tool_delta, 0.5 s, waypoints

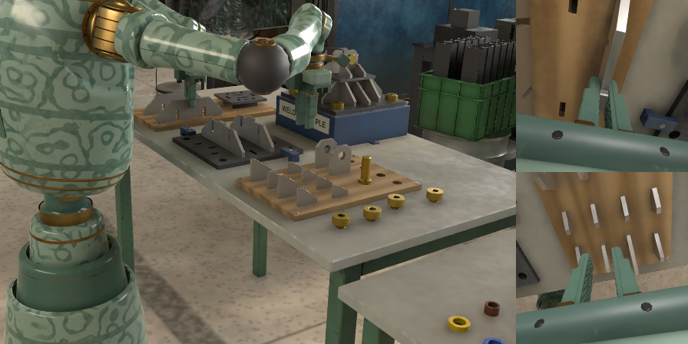R 114 395 1383, 0 100 -1, 53 -1 -85, 24. L -191 493 1892, 0 100 0, 53 0 -84, 8. Base. Camera 1376, 1 35 94, 100 -2 0

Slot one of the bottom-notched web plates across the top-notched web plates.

R500500499 L501570448500500500492 B500500500
